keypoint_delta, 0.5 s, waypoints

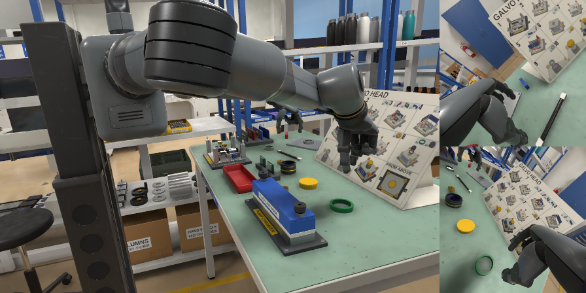R 298 246 619, -1 100 -1, 76 1 65, 23, tips 17 19 124, 26 73 125, 6 44 75, -13 40 67. L 274 276 1137, 0 100 -1, -100 0 0, 46, tips 17 -3 124, 27 -88 125, 6 -43 75, -13 -40 67. Base. Camera 377, -2 28 96, 100 8 0

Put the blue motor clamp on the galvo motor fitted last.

R501500500502501502496501497t500500500i500500500m500500499r500500500 L634537449506501490495501511t500500500i500500500r500500499
